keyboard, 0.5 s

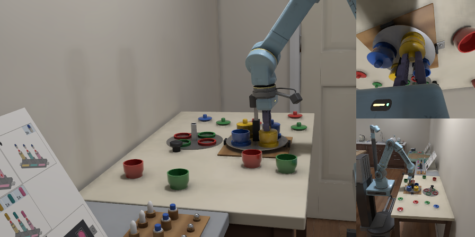R 236 349 1259, 4 100 -2, -38 -1 -92, 13. Base. Camera 1287, -1 24 97, 100 6 0

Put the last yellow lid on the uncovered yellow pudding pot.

> f1 z11
